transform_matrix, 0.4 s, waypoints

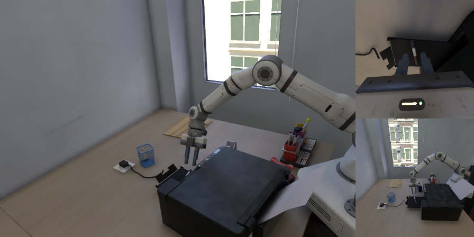R 438 537 92, -36 35 -86, -70 -72 0, 29. Base. Camera -523 786 785, 88 -19 -43, -26 -96 -9
matrix: 0.620 -0.696 -0.360 0.438 -0.602 -0.718 0.351 0.537 -0.503 -0.001 -0.864 0.092; gripper: 0.029
base: 0.000 0.000 0.000

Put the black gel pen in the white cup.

matrix: 0.643 -0.671 -0.369 0.433 -0.580 -0.741 0.338 0.546 -0.500 -0.003 -0.866 0.052
